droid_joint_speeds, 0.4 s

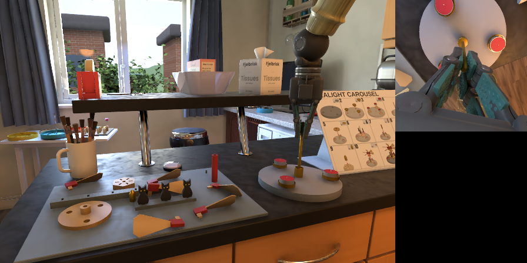R joints 164 26 -40 119 164 32 54, 462 -641 166, 1 -1 -100, -100 -7 -1, 7. Torso joints 711. Base. Camera 390 101 311, 47 -86 -21, -88 -48 0

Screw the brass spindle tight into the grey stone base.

[-0.03, 0.03, 0.03, -0.06, 0.00, 0.03, 1.93, 1.00, -0.002, 0.000, 0.000, 0.000]
